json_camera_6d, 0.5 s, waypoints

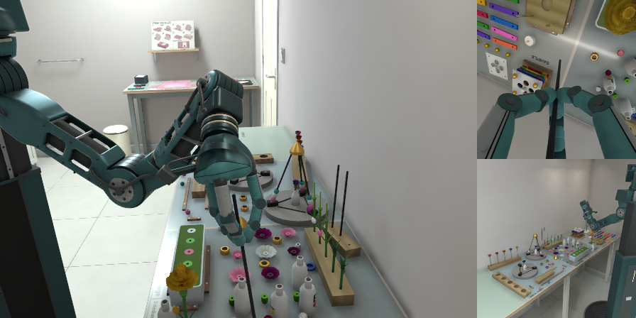R 3 120 577, 22 97 6, 22 -11 97, 0, tips 0 -9 152, 7 4 152, -7 4 152. Base. Camera 620, -3 -93 -36
{"arm": {"position": [0.003, 0.120, 0.577], "rotation": [-0.950, 0.197, 0.243, 0.224, -0.113, 0.968], "gripper": 0.000, "thumb": [0.000, -0.009, 0.152], "index": [0.007, 0.004, 0.152], "middle": [-0.007, 0.004, 0.152]}, "base": [0.000, 0.000, 0.000]}

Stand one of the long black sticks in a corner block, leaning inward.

{"arm": {"position": [0.008, 0.121, 0.579], "rotation": [-0.951, 0.193, 0.242, 0.224, -0.112, 0.968], "gripper": 0.000, "thumb": [0.000, 0.001, 0.146], "index": [-0.006, -0.003, 0.144], "middle": [0.006, -0.005, 0.143]}, "base": [-0.032, 0.000, 0.044]}
